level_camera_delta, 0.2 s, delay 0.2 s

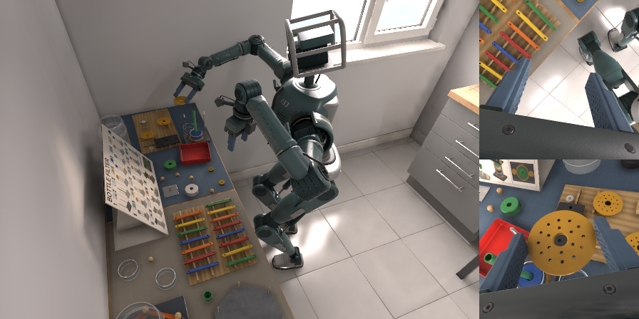R -269 770 1239, -55 56 -62, -75 0 67, 70. L 4 637 754, -13 99 11, 64 0 77, 59. Base. Camera 979, 1 69 72, 100 -2 0

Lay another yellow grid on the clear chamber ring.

R537501464500500500497 L500500500500500500499 B500500500
